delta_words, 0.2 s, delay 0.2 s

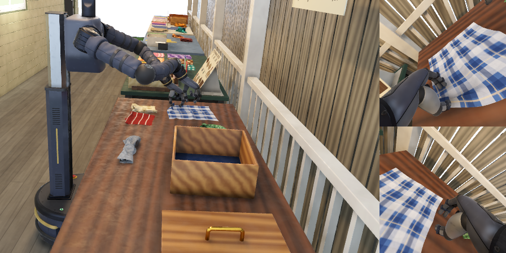R 52 578 2081, 0 100 0, 100 0 9, 26, tips 15 26 124, 24 67 125, 6 68 125, -10 40 66, -21 39 59. L -31 671 2286, -1 100 0, -99 -1 -16, 36, tips 15 -21 124, 24 -72 126, 6 -72 125, -10 -40 66, -21 -39 59. Base. Camera 686, 3 33 94, 100 -8 0

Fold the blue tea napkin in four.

R right 1 open 1t500500500i500500500m500500501r500500500l501499500 L left 5 down 4 tipleft 1 open 42t500518501i499474499m500473499r500500500l501500500 B500500500
